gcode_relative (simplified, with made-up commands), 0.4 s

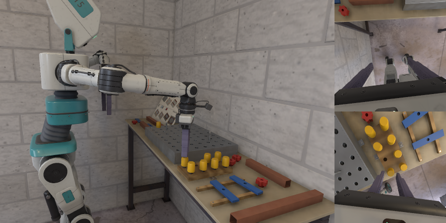R 451 -531 90, 1 0 -100, -64 -77 0, 43. L 269 100 157, 0 0 -100, 0 -100 0, 128. Base. Camera -25 -1230 424, 47 86 -19, 88 -47 3

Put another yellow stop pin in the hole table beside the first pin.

T1 G91 G1 X-0.7 Y-0.6 Z-30.9 A0.1 B0.6 C0.0 S43.0
